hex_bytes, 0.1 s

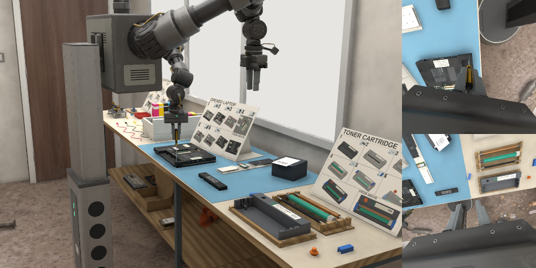R 194 215 1612, 0 100 0, 48 0 -88, 30. L -116 503 1976, 0 100 0, -99 0 -10, 14. Base. Camera 1457, 0 24 97, 100 0 0

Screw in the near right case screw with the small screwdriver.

800800800800800800BA67F57F88007FD80DA44FFF800800800
